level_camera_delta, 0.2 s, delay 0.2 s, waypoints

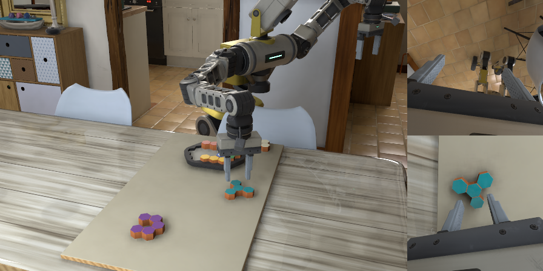R 89 582 1044, -1 100 0, -99 -1 -17, 45. L 635 396 1675, 0 100 0, -76 0 -65, 110. Base. Camera 645, 0 40 91, 100 1 0

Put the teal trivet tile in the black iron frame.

R508500499500499500500 L501500505500500500500
